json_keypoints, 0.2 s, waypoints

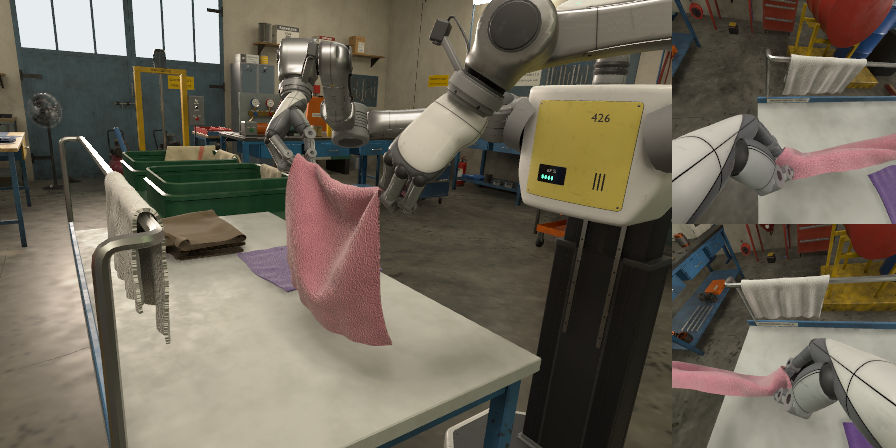R 683 -175 1125, -32 60 -73, 88 -11 -47, 0, tips 19 50 132, 25 60 135, 7 59 134, -11 55 131. L 683 71 1125, -31 -61 -73, -88 -11 46, 0, tips 18 -48 132, 19 -62 135, 7 -62 135, -11 -56 132. Base. Camera 1079 519 1236, -53 -81 -26, -84 54 4
{"right": {"points": [720.5, -247.6, 1212.6, 673.9, -174.0, 1129.4, 691.5, -176.2, 1120.1], "thumb": [18.7, 50.0, 131.6], "index": [25.5, 60.3, 135.3], "middle": [6.6, 59.0, 134.0], "ring": [-11.2, 54.7, 131.3]}, "left": {"points": [720.3, 144.0, 1212.5, 674.1, 70.2, 1129.3, 691.7, 72.4, 1120.0], "thumb": [18.3, -47.9, 132.3], "index": [18.8, -61.7, 135.3], "middle": [6.5, -61.5, 134.8], "ring": [-11.5, -56.2, 131.5]}, "base": [0.0, 0.0, 0.000]}

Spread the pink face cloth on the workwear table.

{"right": {"points": [721.9, -245.0, 1193.1, 674.5, -171.3, 1110.5, 692.0, -173.5, 1101.0], "thumb": [21.4, 77.6, 115.8], "index": [20.9, 39.9, 125.9], "middle": [5.9, 50.3, 129.7]}, "left": {"points": [721.9, 147.3, 1192.7, 674.7, 72.9, 1110.6, 692.2, 75.0, 1101.1], "thumb": [22.0, -77.1, 115.4], "index": [21.4, -39.1, 125.3], "middle": [5.7, -51.8, 130.6]}, "base": [0.0, 0.2, 0.000]}
